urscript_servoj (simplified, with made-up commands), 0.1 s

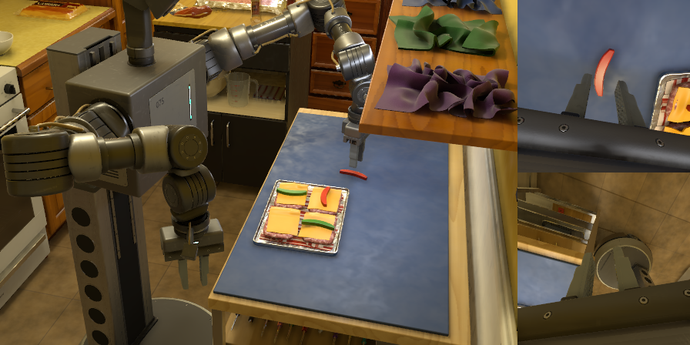R joints 137 59 -128 127 -80 20 22, 400 -400 114, 0 0 -100, -76 -65 0, 26. L joints 118 33 -125 103 -67 19 -29, 533 281 61, 0 -1 -100, -10 -100 1, 32. Torso joints 662. Base. Camera 884 -1220 916, -34 79 -51, 92 40 1
right: servoj([2.3882, 1.0256, -2.2257, 2.2247, -1.3883, 0.3529, 0.3902])
right: rq_move(195)
left: servoj([2.0631, 0.5777, -2.1750, 1.7932, -1.1651, 0.3317, -0.5116])
left: rq_move(180)
set_torso([0.662])
set_base([0.000, 0.000, 0.0000])

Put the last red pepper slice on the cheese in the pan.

right: servoj([2.3876, 1.0239, -2.2255, 2.2232, -1.3879, 0.3534, 0.3901])
left: servoj([2.0426, 0.5788, -2.1788, 1.7915, -1.1547, 0.3114, -0.5117])
set_base([0.000, 0.000, 0.0001])
